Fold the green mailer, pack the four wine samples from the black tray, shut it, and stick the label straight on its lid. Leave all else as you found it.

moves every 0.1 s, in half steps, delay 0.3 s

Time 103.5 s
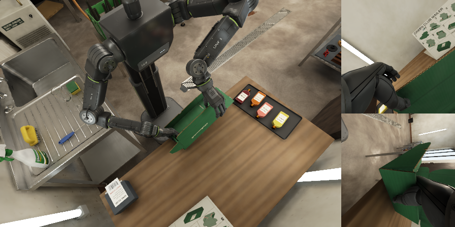C564 R484731313537576447578505562004t515542604i517559604m503557604r489557602l477561592e381679338 L531660325511599487439517578052t513493604i518428605m503428605r490427602l477428593e556591403

R506490501500498492500t500499500m500501500r500501500l500502500 L592526597488504526500e580538651
R508486500500498492500t500499499i500502500m500502500r500502500l500503500 L604528614487506530500l500498499e575548681
R509476502502500493500t500500499i500503500m500503500r500503500l500503500 L608530620485506530500
R506464501505500497500t499495498i500506500m500506500r500505500l500505500 L607532618485506530500e542580704
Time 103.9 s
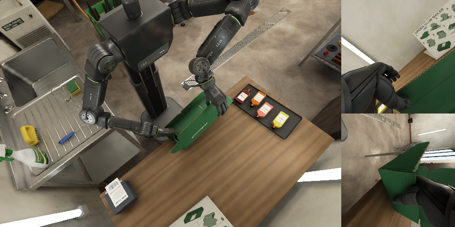C564 R484731313538576447578504562008t515539605i518560604m503558605r489557602l477561592e380678338 L536662330506599485439516578053t513493604i518428605m503428605r490427602l477425592e564593415

R504442501511504502500t499483498i500512501m500511500r500511500l500510500 L604536614485506530500e520594699
R502426501518508508500t498472499i500516501m500515500r500513500l500513499 L601546609485506532500l499498499e499594679
R507414504528516512500t498473501i500519501m500517501r500515500l500514496 L590574591485506532500e489588639
R517416510535522516500t499477501m501517500r500516500l500512495 L573604571485506532500e487580592
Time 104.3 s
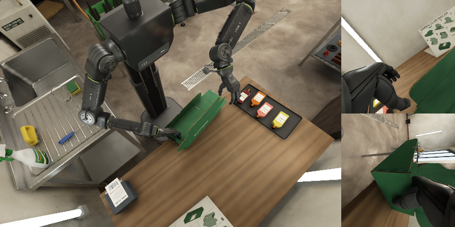C564 R485727313541576449578500563016t515535604i518565604m503563605r489563602l477566592e380677336 L553666347489597477440512579053t513493604i518428605m503428605r490427602l477427592e572604446

R536436522538526520500t499483500i500509498m501513500r500515500l500510495 L554630544485504532500e495568538
R554464536540528521500t500490500r500508499l500505497 L537646526485504530500l500498499e503560495
R570488549542528521500m500502500r500502499l500502499 L524652513485504530500
R580504557542530519500m500498500r500498500l500499501 L512656505485504530500
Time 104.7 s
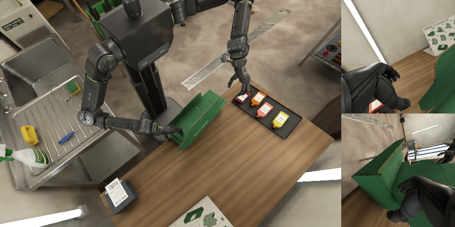C564 R487715314532585457583497556069t513504605i518586605m503584605r489583603l477584588e384678334 L566678360471591471441507581053t513493604i518428605m503428605r490427602l477427592e571618464

R586510563542528519500i500503499m500497500r500496500l500497502 L499654496485506530500l499497499
R586516565542528519500i500502500m500496500r500496500e616536519 L487650489486506528500
R583534562540526519500i501500500m500496500l500497501e605524515 L480630484488504526500e501578413
R573556556535524516500i500498500l500498501e589520519 L478606485491504521500e493580436
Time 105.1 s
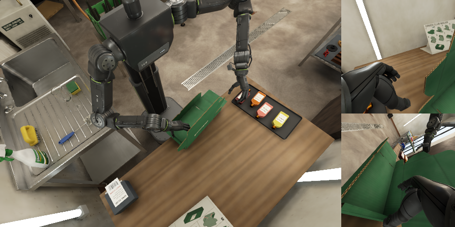C564 R497713321517595474591496541077t513497604i517586605m504587605r489586602l477586587e400686336 L569701362455582465442503582053t513493604i518428605m503428605r490427602l478428593e573625456

R551584541526518512500i500497500m500498500 L481568488493502514500
R527602524i500497500
R509600512i500498500 L493512498
R499584504
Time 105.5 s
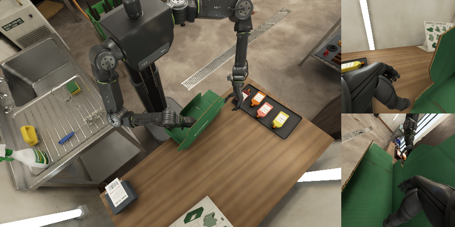C564 R510719331504600493596498527075t513497604i518585605m504583605r489583602l477583588e415690338 L567721359443573462445500583053t513493604i518428605m503428605r490427602l477428593e573636444

R496558501
R498538500
R498520500
hold
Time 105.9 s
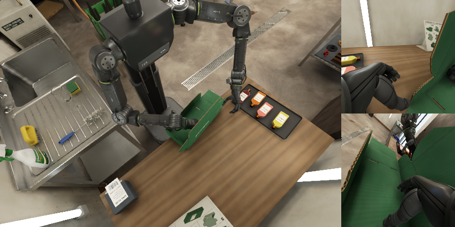C564 R512735334502600497597499524073t513496604i518582605m504582605r489583602l477583589e417692342 L566724359441571461445500583053t513493604i518428605m503428605r490427602l477428593e572638444

hold
Rt500503501m500502501
hold
Rt500504501m500503501 L498498499
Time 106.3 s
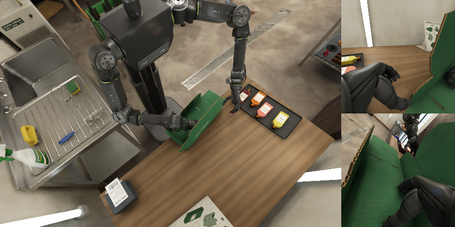C564 R513735334502600497597498524075t512494604i518582605m503581604r489583602l477583589e417692342 L566724359441571461445500583053t513493604i518428605m503428605r490427602l477428593e572638443

R493520498500500500500
R492520494500506500500t501505501
R491520490500512500500m500504502
R491520488500516500500t501505501
R490520486500518500500t501505501
R492520483500520500500
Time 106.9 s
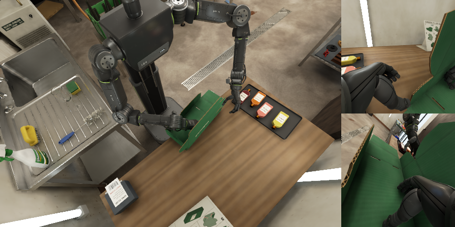C564 R513735334502600497598499522074t512495604i518582605m505581605r489583602l477582589e417692342 L565724359441571461445500583053t513493604i518428605m503428605r490427602l477428593e572638443

R492520483502520500500t502505500l498501500
R492520485t502503500i500499500m497501500
Rt501506501i500497501m498498500
Rt501511502i500494501m498494500
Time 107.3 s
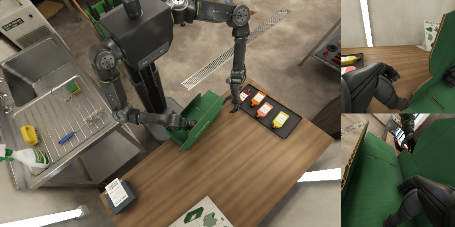C564 R512735333502600496599498514075t511497605i518582605m506586605r489583602l479582589e416693344 L565724359441571461445500583053t513493604i518428605m503428605r490427602l477428593e572638443

Rt501509502i500496501
Rt501507501i500497500m499496500
R494520493500502498500t501506501i499498500
hold
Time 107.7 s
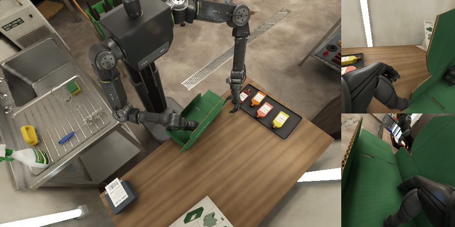C564 R512735332501600497600499510073t512497605i518581606m504585605r490583602l480581589e416693345 L565724359441571461445500583053t513493604i518428605m503428605r490427602l477428593e572638443

Rt500503500i500499500
R493520496t500502500
Rt500501500i500501500m500499500 L498500499
L493500506500496500500
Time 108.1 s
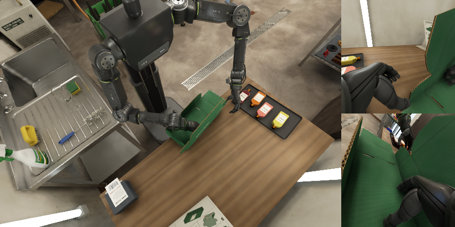C564 R512735331501600496600499509072t512498604i518581605m503584605r489583602l480581589e416693345 L565724359441571461445500583053t513493604i518428605m503428605r490427602l477428593e572638443

L489500513500492500500
Rt501501501m500499501 L484500520500488500500
L481500523500488500500
L480500526500486500500
L477500524500488500500
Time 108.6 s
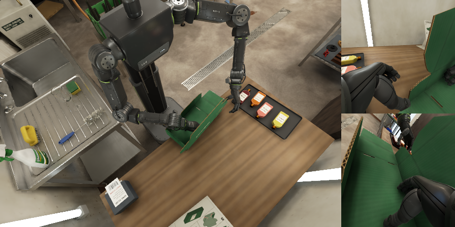C564 R512735331501600496600499509073t512497604i518581605m503584605r489583602l479581589e416693345 L564724361443571459442500581053t513493604i518428605m503428605r490427602l477428593e572640447

Rt501508501i500498501m500497501 L472500519500488500500
Rt501512502i500496501m500496501 L474498519500490500500
Rt501513502i500495501 L462498503500492500500e427598580
Rt501516502i500494501m500495501 L452498487
